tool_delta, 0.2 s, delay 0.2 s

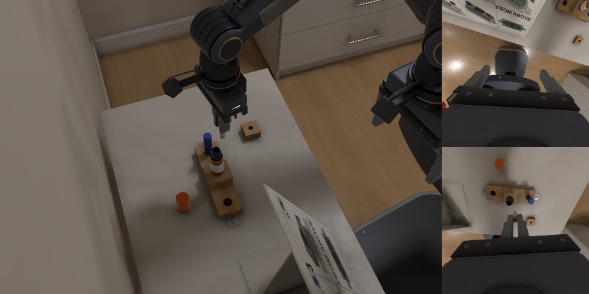R -23 777 606, 0 100 0, -49 0 87, 9. L 255 634 446, 0 100 0, -49 0 87, 110. Camera 951, -3 82 58, 100 3 0

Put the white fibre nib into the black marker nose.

R523485498500500500497 L500500500500500500500
